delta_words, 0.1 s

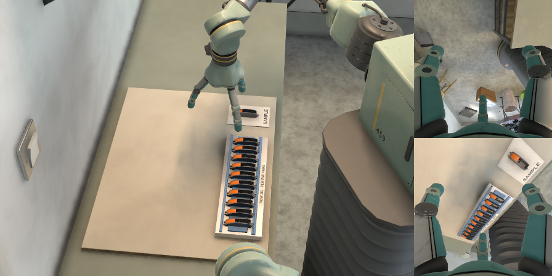R 33 1136 1236, 0 100 0, 99 0 -10, 142, tips 0 -82 147, 71 41 146, -71 41 147. L 49 1007 497, 0 100 0, -31 0 95, 142, tips 0 82 147, 71 -41 147, -71 -41 147. Base. Camera 2113, -1 71 70, 100 1 0

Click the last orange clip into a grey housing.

done
